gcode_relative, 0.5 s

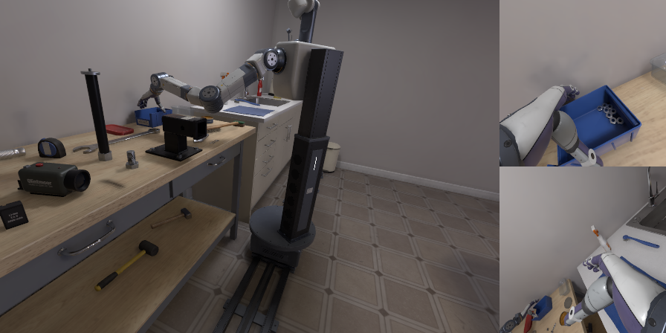R 508 -92 1326, -1 94 -34, 98 -6 -21, 96, tips 15 -12 123, 21 106 124, 4 106 125, -13 107 122, -28 104 102. L 487 679 965, 24 -18 -95, -82 -57 -10, 96, tips 15 25 116, 21 -119 117, 4 -119 118, -12 -119 114, -28 -117 93. Base. Camera -944 962 1229, 76 -52 -39, -54 -84 8

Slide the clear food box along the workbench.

T2 G91 G1 X27.7 Y-35.4 Z38.0 A2.1 B1.7 C-12.8 S96.0
T2 M100 (thumb) -0.1 -4.0 0.8
T2 M100 (index) -0.1 4.5 1.8
T2 M100 (middle) 0.0 2.4 0.9
T2 M100 (little) 0.1 1.3 1.3
